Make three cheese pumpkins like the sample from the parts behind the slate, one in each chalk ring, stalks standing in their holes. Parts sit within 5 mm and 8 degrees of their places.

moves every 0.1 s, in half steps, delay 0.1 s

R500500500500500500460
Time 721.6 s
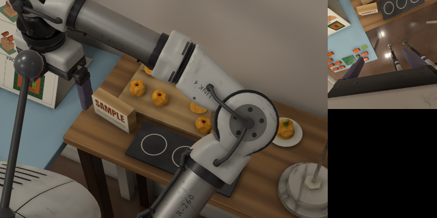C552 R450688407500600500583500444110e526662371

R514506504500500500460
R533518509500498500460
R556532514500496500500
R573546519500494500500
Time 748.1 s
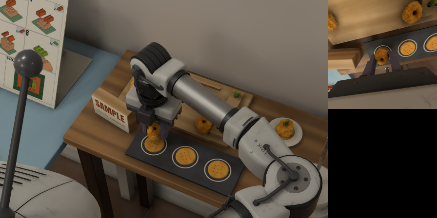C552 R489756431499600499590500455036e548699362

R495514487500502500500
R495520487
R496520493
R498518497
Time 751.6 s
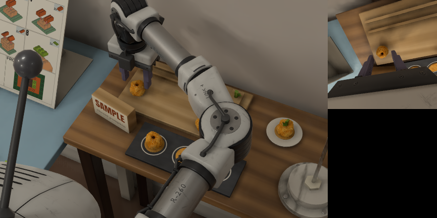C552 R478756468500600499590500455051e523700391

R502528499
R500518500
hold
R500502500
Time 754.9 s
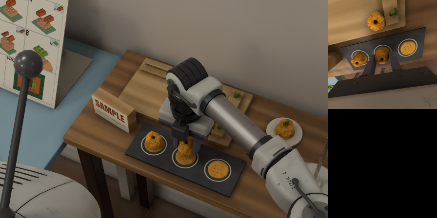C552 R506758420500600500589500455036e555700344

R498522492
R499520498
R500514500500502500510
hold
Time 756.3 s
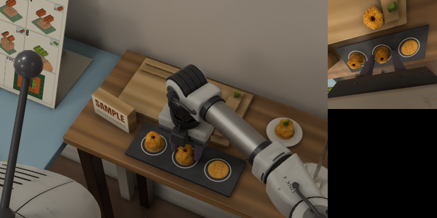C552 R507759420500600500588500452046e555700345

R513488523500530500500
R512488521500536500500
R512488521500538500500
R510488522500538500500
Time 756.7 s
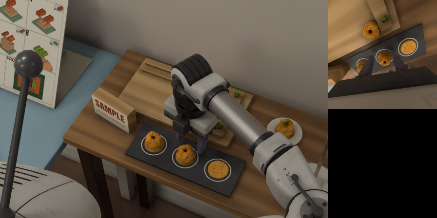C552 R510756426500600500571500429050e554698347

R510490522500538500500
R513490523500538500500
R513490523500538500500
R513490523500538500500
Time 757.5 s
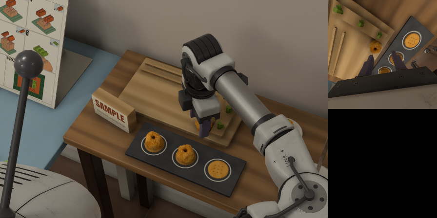C552 R515753435500600500525500403050e552695353

R511496524500532500500
R512500521500526500500
R510500513500516500500
R503500505
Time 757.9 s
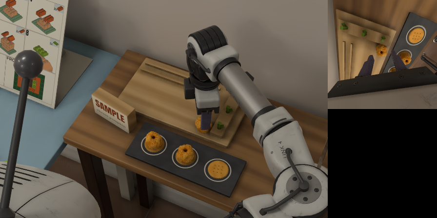C552 R517752439500600500506500400050e550694355

hold
hold
hold
R502516499
R502532499
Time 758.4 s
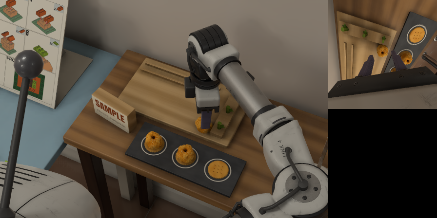C552 R517753439500600500505500400050e550694355

R500538500
R498536501500498500491
R500528500
R500518500
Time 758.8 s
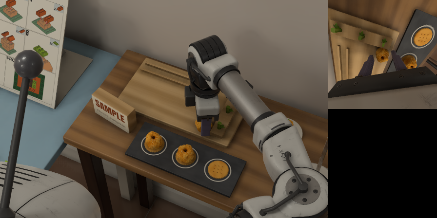C552 R517761439500600500506500400050e551698356

hold
hold
R500500500500500500491
hold
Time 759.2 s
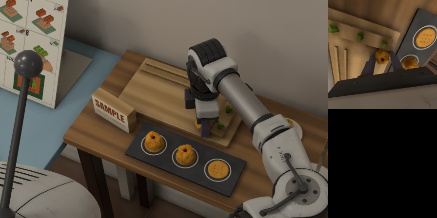C552 R517762439500600500506500400036e551699356

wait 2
R500490500500500500496
R501476497
R505462484500490500500
R508456470500480500500
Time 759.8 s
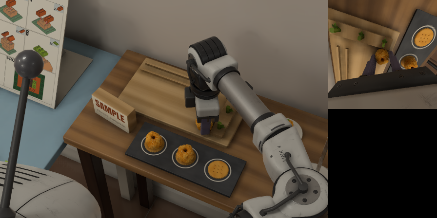C552 R517758438500600500507500400035e551696354

R514468455500472500500
R517486444500466500500
R518502439500462500500
R518508439500462500500
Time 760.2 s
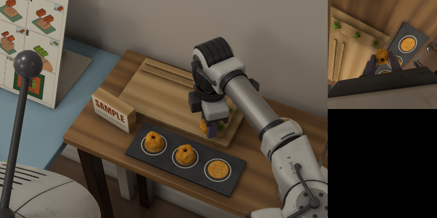C552 R521753426500600500533500406035e555695343

R518512439498464501500
R518514442498464501500
R516512454500468500500
R510508469500476500500
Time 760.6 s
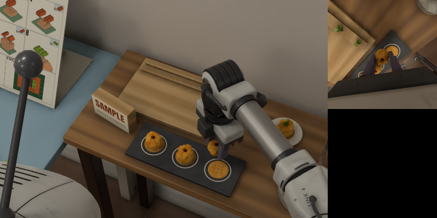C552 R524756415500600500554501416035e558697331

R506504485497486499500
hold
R500500500
hold
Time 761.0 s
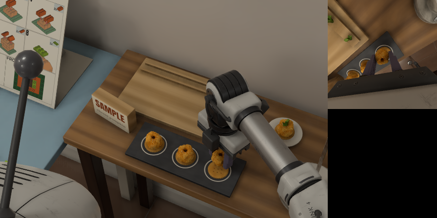C552 R525756413500600499562500421035e558697329

hold
hold
R496506493
R495514487
R496520489
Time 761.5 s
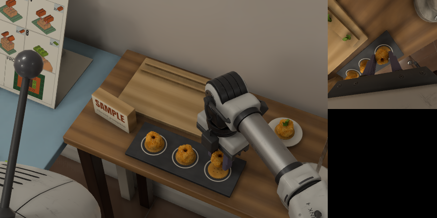C552 R524758411500600499562499421035e558698328

R496520493501500502500
R498516497
R500512500500500500511
R500508500
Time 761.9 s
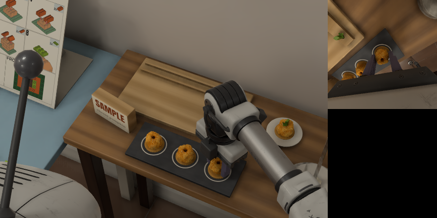C552 R524762410499600500562500421035e559700327

hold
hold
hold
hold
R500488500
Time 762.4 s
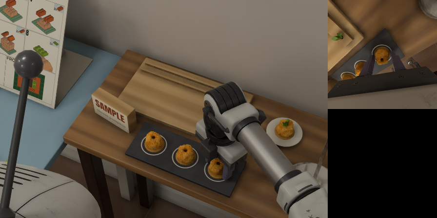C552 R524762410499600500562500421046e559700327

R501474502502498499500
R501454506502492499500
R502440515502486499476
R501444534503478498500
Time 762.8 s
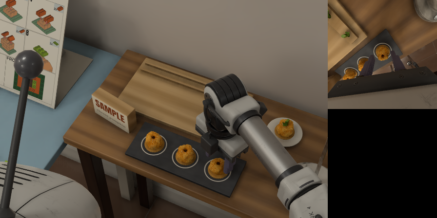C552 R524753412500600501566500425046e558696328

R504458551504474495500
R506480563504472495500
R506500568504472495500
R505514570505472497500
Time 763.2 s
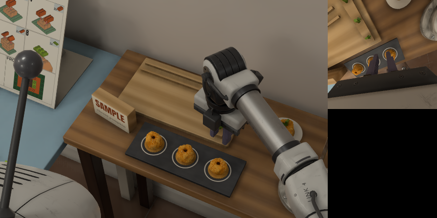C552 R525748424503600504580500440022e556694338

R506516568505474497500
R505514553505476497500
R504508535502480496500
R502504515
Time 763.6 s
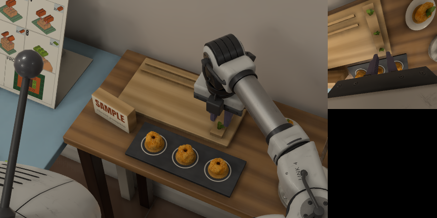C552 R526750436504600507589500455022e554696347

R500500504502498499500
R500500500
hold
hold
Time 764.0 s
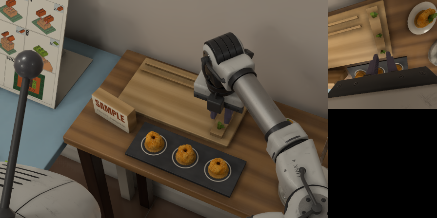C552 R526751437504600508590500456022e554696347

R498510501
R498520501
R499524503
R498524501500500500492
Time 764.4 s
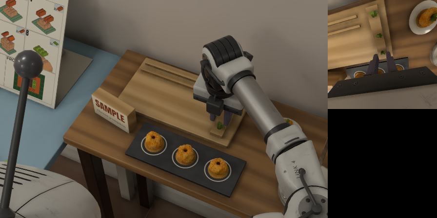C552 R526754437504600508590500456022e554698348

R500520500
R500514500
hold
R500502500
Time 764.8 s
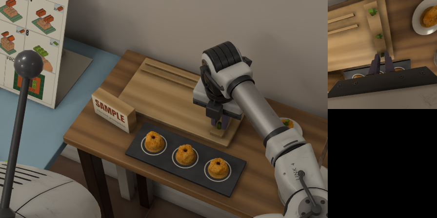C552 R526757437504600508590500456014e554700348

R500500500500500500493
hold
hold
hold
R500486500e500500500
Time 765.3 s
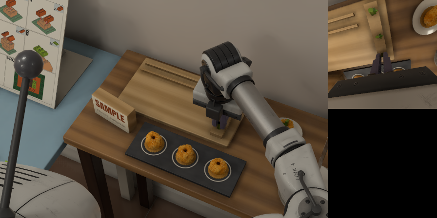C552 R526757437504600508590500456008e554700348

R501470497
R501464477
R499468454
R499478441
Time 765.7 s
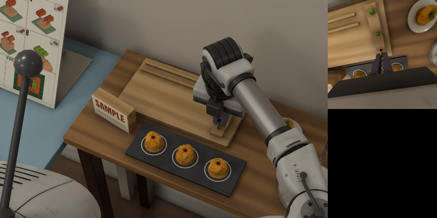C552 R526750432504600508590500456008e555697343

R499486438
R500492436
R499494438
R499498450
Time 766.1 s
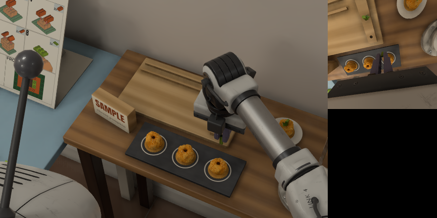C552 R526748417504600508590500456008e558696331

R500502468500502500500
R500502484
R500500496498500501500
R500500500
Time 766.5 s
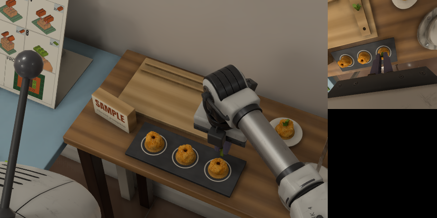C552 R526748414504600508589500455008e558696327

hold
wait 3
R499500498
R496502493
R495502491
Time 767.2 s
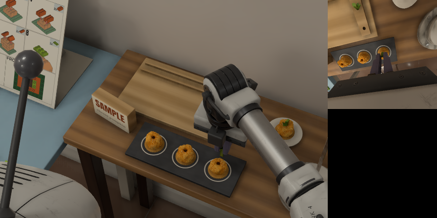C552 R525749413504600507589500455008e558696326

R497502490
R496504489
R494504490
R495504491
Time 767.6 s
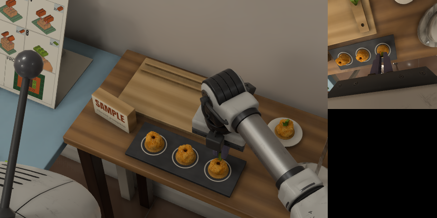C552 R524749411504600508589500455008e558696325

R496506493
R498510497
R500512500
R500512500
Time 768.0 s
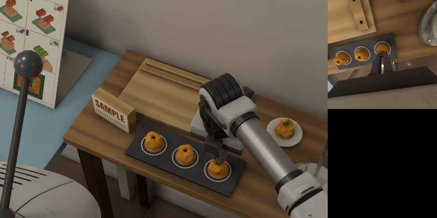C552 R524751410504600508589500455008e559697324

R500512500
R500512500
R500512500
R500510500
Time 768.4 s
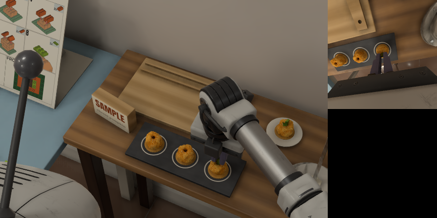C552 R524754410504600507589500455008e559698324

hold
hold
R500500500500500500512
hold
hold
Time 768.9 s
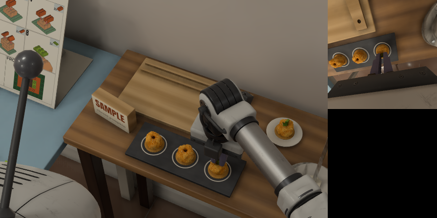C552 R524754410504600508589500455008e559699324

hold
hold
hold
R501488502
R503478510
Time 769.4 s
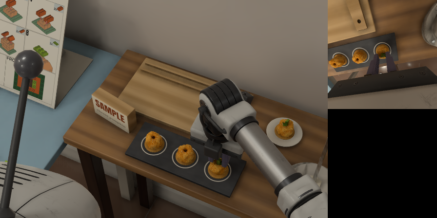C552 R524754410504600507589500455020e559698324

R508478535
R514486561500500500503
R518492577
R520496580
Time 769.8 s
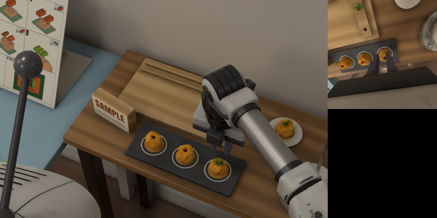C552 R526750420504600507589500455021e557696334

R519498581
R519502581
R519504579502498499500
R519504574
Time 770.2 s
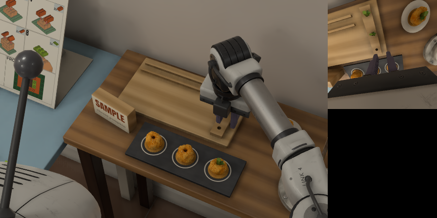C552 R530750437504600507589500455023e554697348

R514502557
R508502535
R506502515
hold
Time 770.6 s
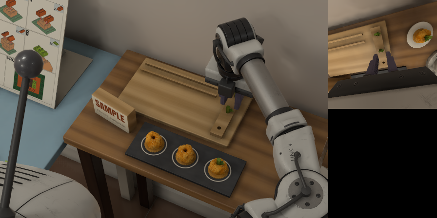C552 R533750448504600508590500456023e551697355

hold
hold
hold
R495510503
R492518507
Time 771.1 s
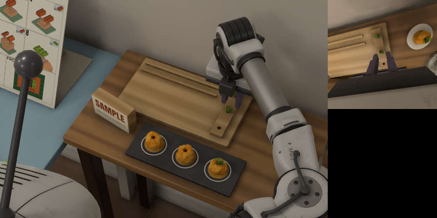C552 R533751448504600508590500456023e551698356

R494524506
R497524502500500500491
R498520501
R500514500
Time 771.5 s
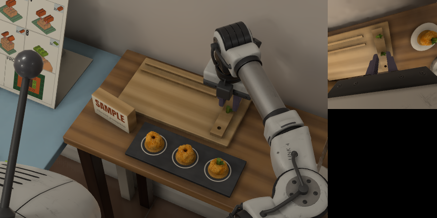C552 R532756449504600508590500456023e551700357

R502508499
hold
hold
R500500500500500500494
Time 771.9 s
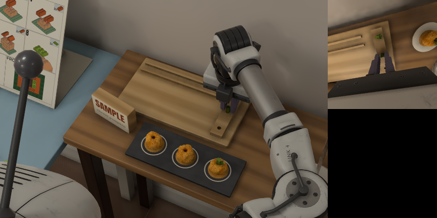C552 R532757448504600508590500456014e551700356

hold
R500500500500500500497
hold
hold
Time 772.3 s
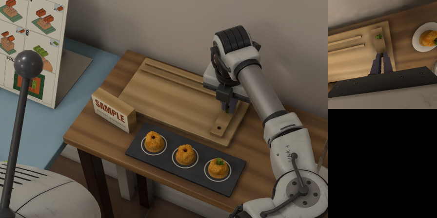C552 R532757448504600508590500456008e551700356

R500484500
R496470498
R479466480
R461472460e510490476
